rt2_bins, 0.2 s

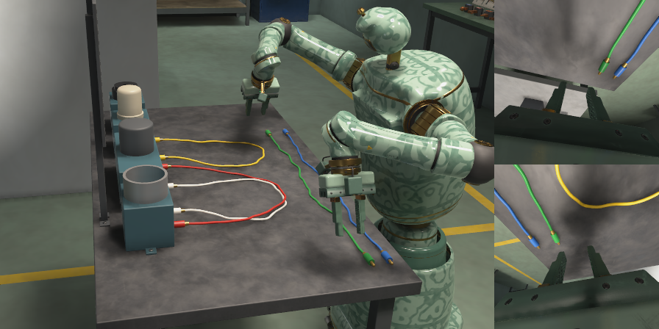R 482 -231 99, 1 -41 -91, 100 2 0, 40. L 467 524 95, -1 41 -91, -100 -2 0, 38. Base. Camera 966 1561 754, -23 -88 -41, -97 24 3

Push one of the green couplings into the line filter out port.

0 128 128 128 128 128 128 161 128 128 128 128 128 128 166 97 121 128
